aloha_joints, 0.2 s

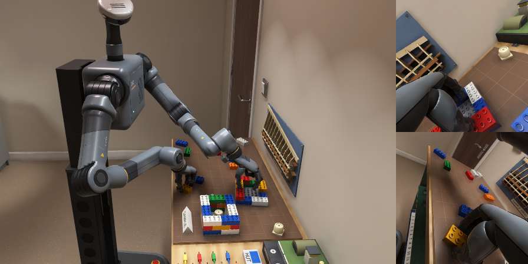R joints 0 52 -58 131 20 -48 9, 330 -59 30, -1 0 -100, 51 86 -1, 28, tips 17 24 123, 26 69 124, 6 68 124, -13 42 58. L joints 42 3 -58 73 3 -75 69, 593 -107 85, 0 0 -100, -100 -1 0, 42, tips 19 -17 124, 26 -76 125, 6 -76 125, -13 -40 67. Torso joints 785. Base. Camera 478 -1283 825, -7 91 -40, 100 8 2
[0.731, 0.054, -1.021, 1.270, 0.052, -1.311, 1.213, 0.44, 0.019, -0.017, 0.124, 0.026, -0.076, 0.125, 0.006, -0.076, 0.125, -0.013, -0.040, 0.067, 0.007, 0.902, -1.009, 2.282, 0.346, -0.844, 0.165, 0.29, 0.017, 0.024, 0.123, 0.026, 0.069, 0.124, 0.006, 0.068, 0.124, -0.013, 0.042, 0.058, 0.785, 0.000, 0.000, 0.000]

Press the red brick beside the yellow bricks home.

[0.654, 0.203, -1.022, 1.482, 0.051, -1.375, 1.234, 0.45, 0.018, -0.017, 0.124, 0.027, -0.076, 0.125, 0.006, -0.076, 0.124, -0.013, -0.040, 0.067, 0.013, 0.905, -1.005, 2.288, 0.351, -0.853, 0.167, 0.13, 0.018, 0.031, 0.122, 0.026, 0.066, 0.124, 0.006, 0.065, 0.124, -0.013, 0.041, 0.059, 0.785, 0.000, 0.000, 0.000]
